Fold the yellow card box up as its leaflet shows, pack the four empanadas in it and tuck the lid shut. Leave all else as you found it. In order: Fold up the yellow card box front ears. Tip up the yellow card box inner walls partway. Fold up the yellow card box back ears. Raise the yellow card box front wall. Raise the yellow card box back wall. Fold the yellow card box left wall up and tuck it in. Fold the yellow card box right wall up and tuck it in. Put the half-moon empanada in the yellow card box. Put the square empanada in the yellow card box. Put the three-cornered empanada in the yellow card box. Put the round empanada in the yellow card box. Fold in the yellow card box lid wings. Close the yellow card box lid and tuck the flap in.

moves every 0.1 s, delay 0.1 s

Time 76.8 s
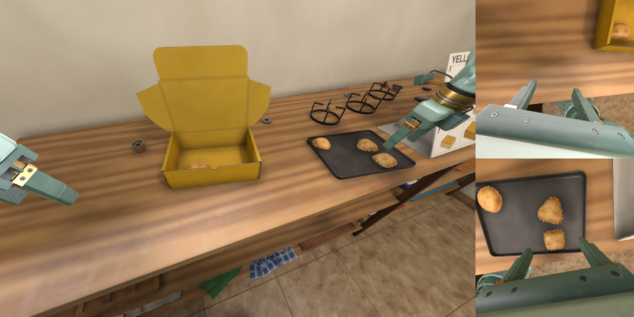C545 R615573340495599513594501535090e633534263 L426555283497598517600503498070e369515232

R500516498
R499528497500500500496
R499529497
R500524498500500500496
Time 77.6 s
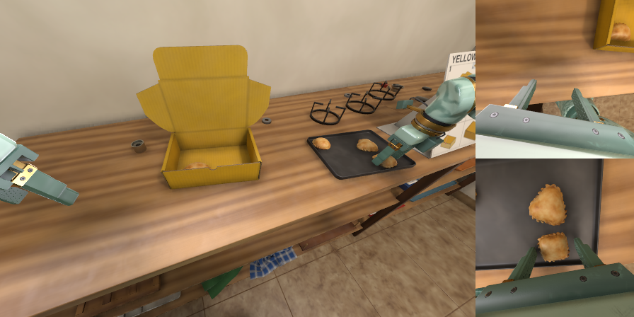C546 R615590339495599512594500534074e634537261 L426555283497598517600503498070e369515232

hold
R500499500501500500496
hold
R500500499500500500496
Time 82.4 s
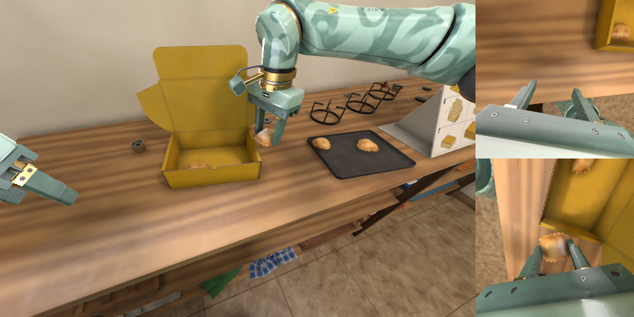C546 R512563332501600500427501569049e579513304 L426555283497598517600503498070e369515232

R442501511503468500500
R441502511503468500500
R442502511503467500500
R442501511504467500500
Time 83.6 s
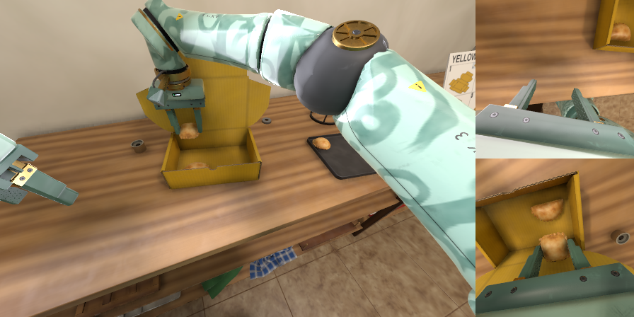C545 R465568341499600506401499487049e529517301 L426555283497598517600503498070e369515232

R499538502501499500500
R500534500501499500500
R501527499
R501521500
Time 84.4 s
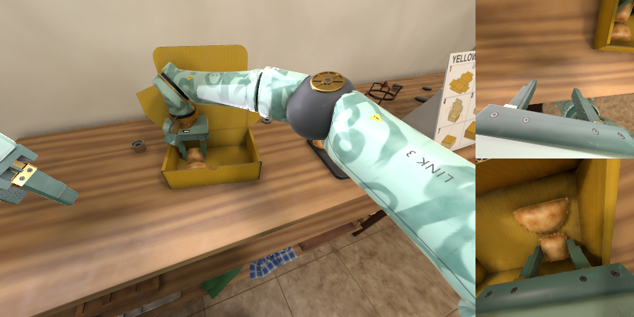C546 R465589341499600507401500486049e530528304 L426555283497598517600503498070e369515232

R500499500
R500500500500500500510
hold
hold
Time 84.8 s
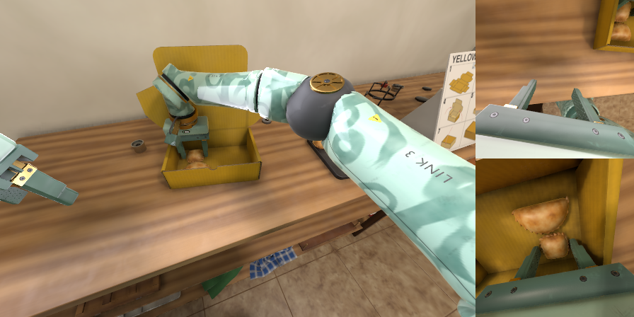C545 R465589341499600507401500486059e530528304 L426555283497598517600503498070e369515232

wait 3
R500481499
R501463499500501500500
R505454498500502500500
R510455497499505500503
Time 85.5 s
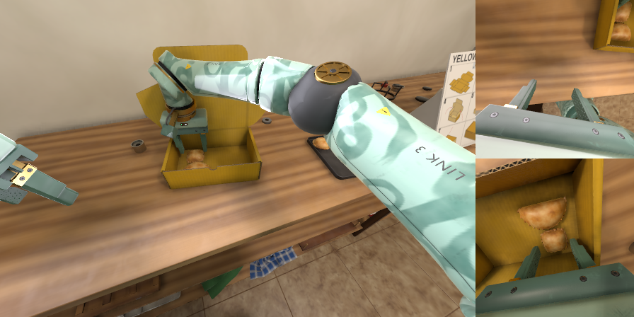C545 R465579341499600507401500487059e531521302 L426555283497598517600503498070e369515232

R524466495499513500500
R539479493498521500500
R551488491497528500500
R557494489497531500505
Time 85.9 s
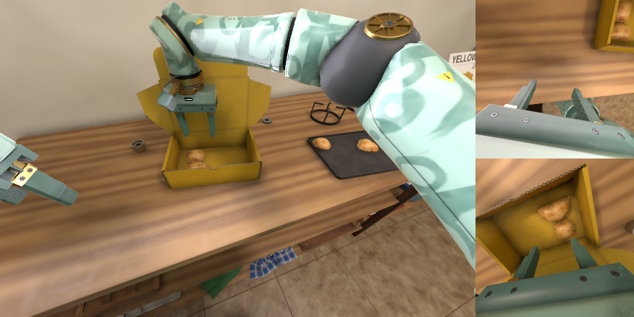C545 R478566339500600505401499511062e547512305 L426555283498598517600503498070e369515232

R559497489497532501500e562499505
R560497489497533501503e562504501
R560498488497533501500e559502495
R559498488497532501503e558502489
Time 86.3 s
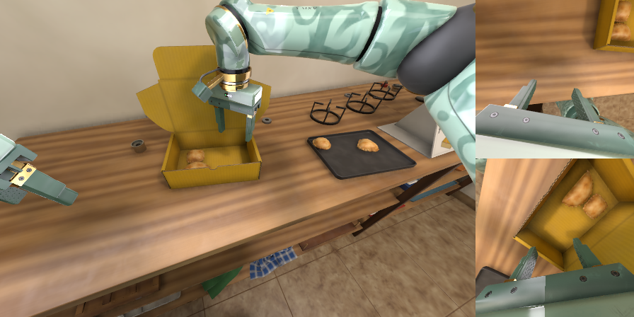C546 R504564334500600502418499557070e575512305 L426555283498598517600503498070e369515232

R559497489497532501500e554504486
R560498491498533501503e553507482
R559500495498533501500
R557500499498533502503
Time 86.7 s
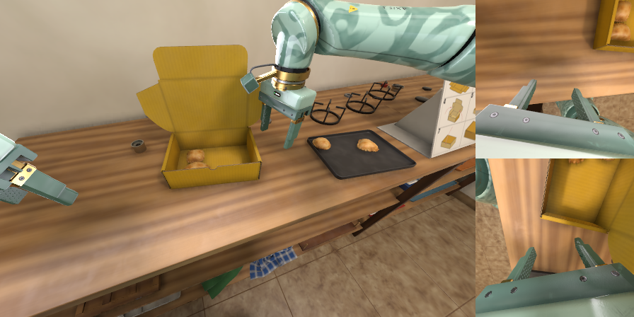C545 R530563331497600500454499589076e599515297 L426555283498598517600503498070e369515232

R556501506498532502500
R557503513499532501503
R556504518499532501500
R556504520500533502503
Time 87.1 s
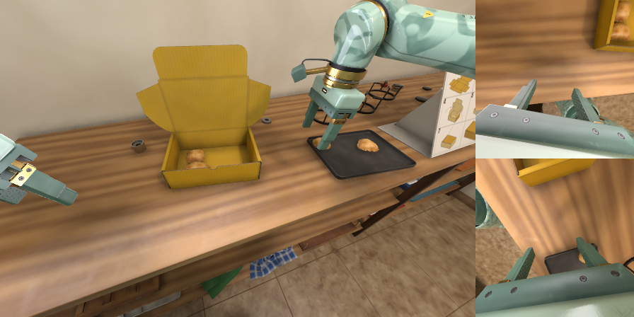C545 R554563335494600501502500600082e614520287 L426555283498598517600503498070e369515232

R556505520501533501500
R557505521500533501503
R557505521501532501500
R557505521502532501503
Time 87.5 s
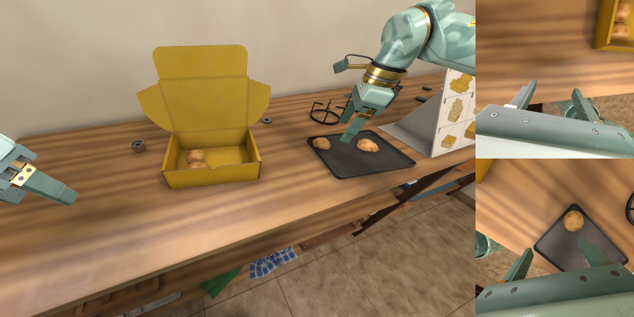C545 R579565344491600504550501587088e622524280 L426555283498598517600503498070e369515232

R556505520502532501500
R555507520502531501500
R547515517502527500500
R536521513501521499500
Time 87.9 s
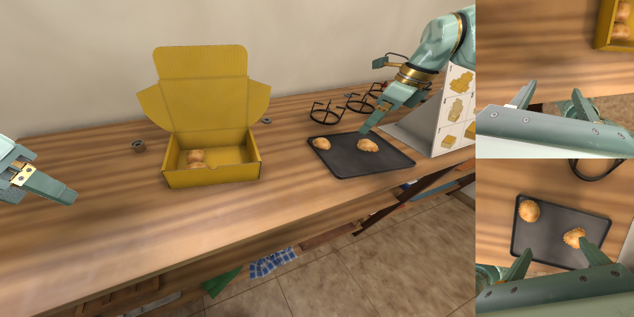C545 R602568353492599511584501555091e624528278 L426555283497598517600503498070e369515232

R521515507501511499500
R507506502501504499503
R501500500
hold
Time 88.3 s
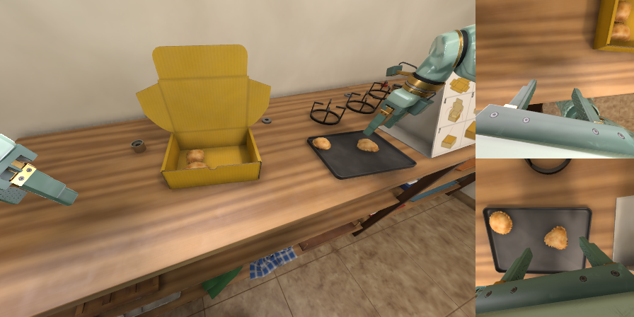C545 R609573356494599512591500542094e624529278 L426555283497598517600503498070e369515232

hold
hold
hold
R501516499500500500496
R501531499
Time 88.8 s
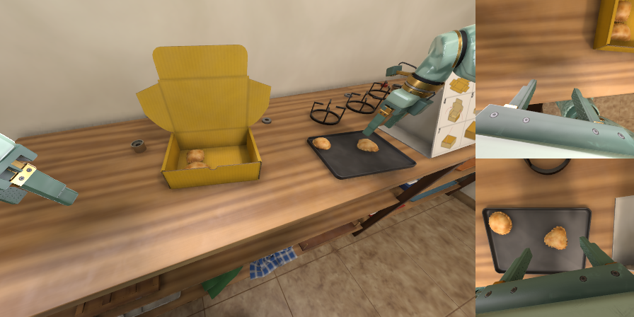C545 R610576356494599513591500542093e625530278 L426555283497598517600503498070e369515232

R501531499
R500523499500499500496
R500517499
R500513499501500500496
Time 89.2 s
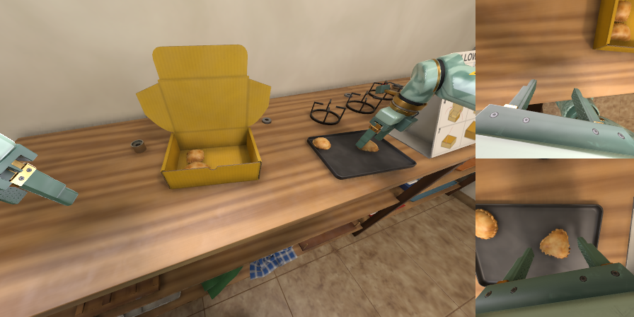C545 R610587356494599512590500543086e625535277 L426555283497598517600503498070e369515232

R500507499
R500501499500500500496
hold
hold
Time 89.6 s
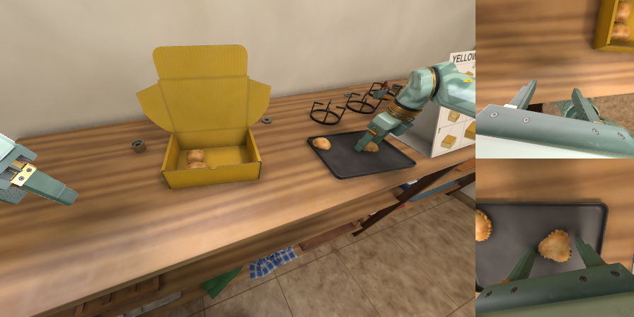C545 R610589356494599512591500542078e625535277 L426555283497598517600503498070e369515232

R500500500500500500496
hold
R500499499500500500496
hold
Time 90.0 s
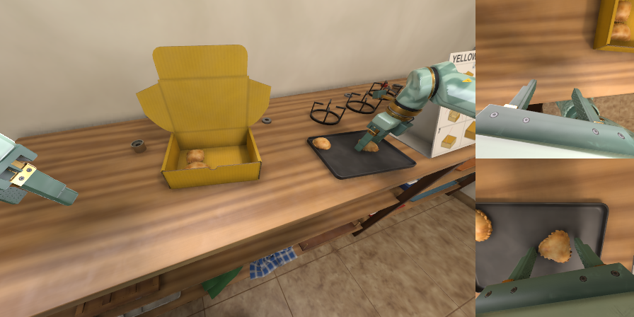C546 R610589356494599512591500542070e625535277 L426555283497598517600503498070e369515232

R500499500500500500496
R500500500
R500500499500500500496
hold
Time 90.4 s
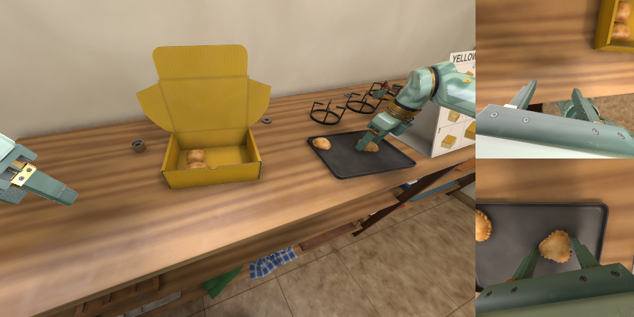C546 R610589356494599512591500542062e625535277 L426555283497598517600503498070e369515232

R500499500500500500496
R500499500
R500499499500500500496
hold
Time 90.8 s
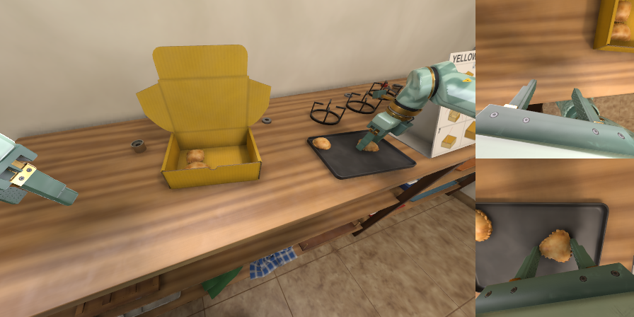C546 R610589356494599512591500542058e625535277 L426555283497598517600503498070e369515232

R500499500501500500496
R500500500
R500500499500500500506
hold
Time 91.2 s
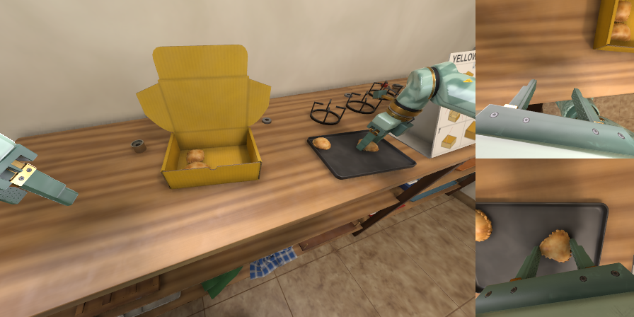C545 R610589356494599513591500542056e625535277 L426555283497598517600503498070e369515232

R500499500
R500496500500500500506
R500492500
R500486499
R500480499
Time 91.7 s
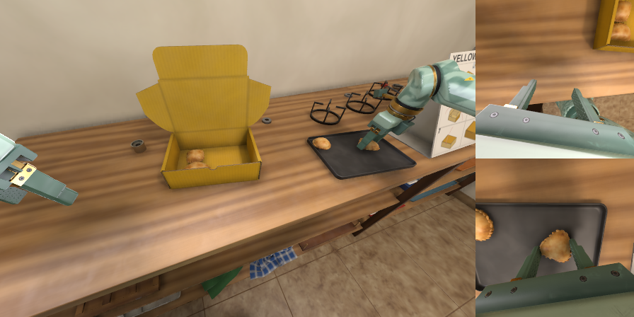C546 R610587356494599513591500542056e625534277 L426555283497598517600503498070e369515232

R500473500e498486500
R500470500e497486502
R500480499
hold
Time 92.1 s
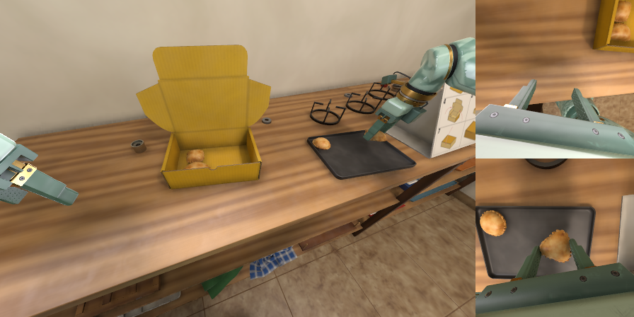C545 R610576356494599513591500542056e625530277 L426555283497598517600503498070e369515232

hold
hold
R481494493499487500500
R461490486498474499500
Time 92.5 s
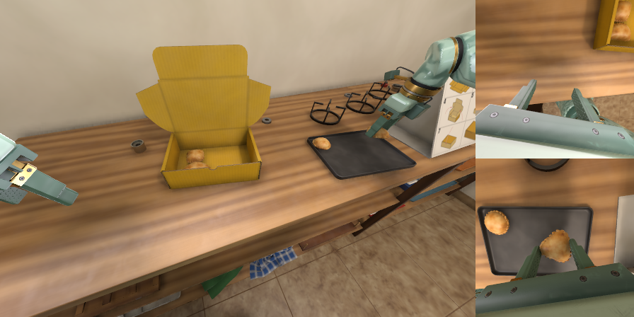C546 R609575355494599512589500545056e624529277 L426555283497598517600503498070e369515232

R451488482498467499500
R447489479498463499500
R446490479498462499500
R445489479498461498500
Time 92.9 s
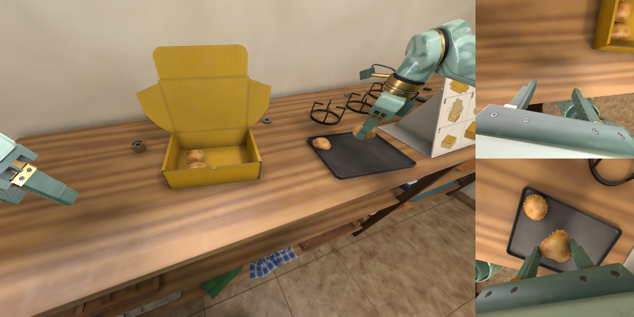C545 R587571347492600506556499583056e622526279 L426555283497598517600503498070e369515232

R445489479499461498500
R446490479499462498500
R446490479499462498500e480484517
R446489481500462498500
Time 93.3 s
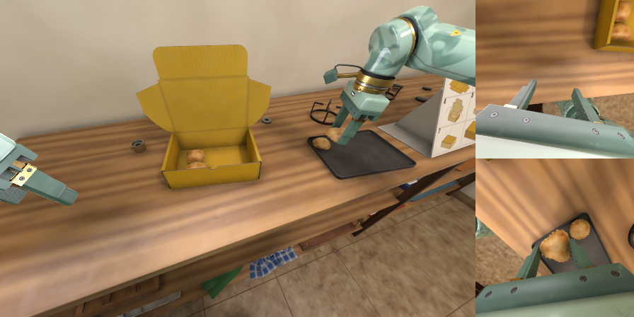C545 R564567338495600500500500600056e615521286 L426555283497598517600503498070e369515232

R446489482501462498500
R445491485501461498500
R445494493501461498500
R446497503501462498500
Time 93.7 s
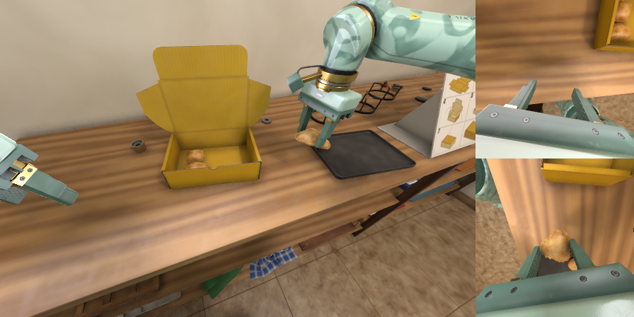C545 R540563331499600500444500583056e600514296 L426555283497598517600503498070e369515232

R446500512502462499500
R445502517503462500500
R445503519503462500500
R445502520503462500500
